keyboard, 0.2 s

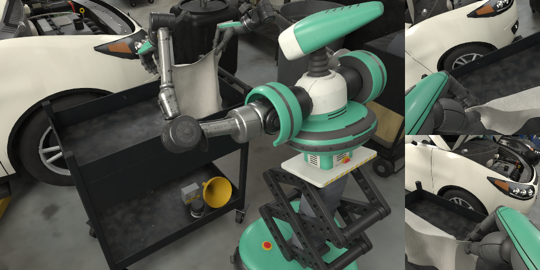R 35 517 1146, -47 84 -29, -68 -13 73, 0, tips 15 44 125, 21 51 126, 3 51 126, -12 47 122, -28 49 109. L -162 520 1025, 13 99 6, 69 -4 -73, 0, tips 13 -40 125, 21 -52 126, 4 -54 127, -13 -47 122, -28 -49 109. Camera 1630, -2 63 78, 100 3 0

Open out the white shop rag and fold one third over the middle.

-
